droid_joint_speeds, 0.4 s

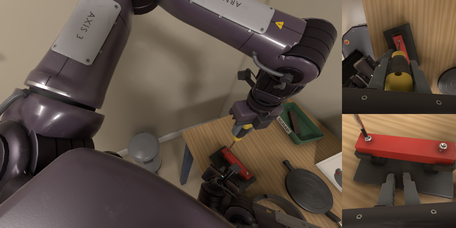R joints 56 25 -115 115 9 -92 -72, 384 -13 884, 72 -7 -69, -10 -100 0, 13. L joints 119 15 -112 102 -71 24 44, 440 20 1086, 0 0 -100, 73 -68 0, 33. Torso joints 805. Base. Camera 112 44 1507, 47 35 -81, 60 -80 0

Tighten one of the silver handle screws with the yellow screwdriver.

[0.00, 0.00, 0.00, 0.00, 0.00, 0.00, 0.00, 0.88, 0.01, 0.01, 0.00, 0.03, 0.01, 0.00, 2.09, 1.00, 0.000, 0.000, 0.000, 0.000]
